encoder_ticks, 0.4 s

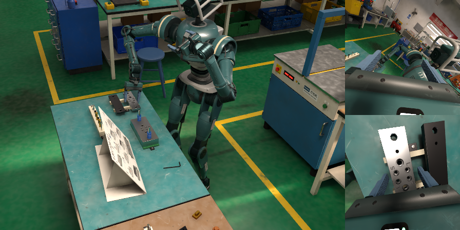R joints 37 70 -81 124 34 -51 0, 343 -253 30, 33 15 -93, 89 -38 25, 78. L joints 66 39 -10 98 -44 87 -2, 375 162 608, -20 -97 -11, -90 14 41, 110. Torso joints 476. Base. Camera 1634 1284 1367, -60 -54 -59, -69 72 4
2467,2842,1126,3454,2440,1466,2051,78,2795,2492,1929,3164,1550,3043,2028,110,476,0,0,2048

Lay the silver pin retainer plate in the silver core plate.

2467,2842,1126,3453,2439,1467,2052,38,2795,2492,1929,3164,1550,3043,2028,110,476,0,0,2048
